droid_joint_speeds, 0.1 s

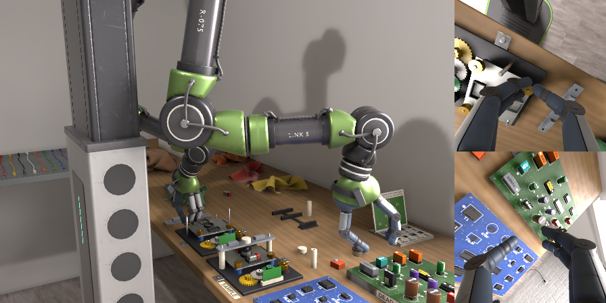R joints 31 -19 112 2 -109 2, 328 -364 949, 36 -20 -91, 76 -51 41, 37, tips 0 -28 145, 12 27 146, -12 26 146. L joints -43 -32 100 -16 -104 -25, 150 197 842, 0 0 -100, -37 93 0, 5, tips 0 12 144, 12 -7 144, -12 -15 146. Torso joints 826. Base. Camera -331 -967 1330, 46 86 -22, 88 -47 -2

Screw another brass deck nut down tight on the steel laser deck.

[-0.01, 0.00, 0.00, 0.00, 0.00, 0.01, 0.71, 0.000, 0.000, 0.000, 0.000, 0.000, 0.000, 0.000, 0.000, 0.000, 0.01, 0.00, 0.00, 0.00, 0.00, -0.01, 1.00, 0.000, 0.000, 0.000, 0.000, 0.000, 0.000, 0.000, 0.000, 0.000, 0.000, 0.000, 0.000, 0.00]
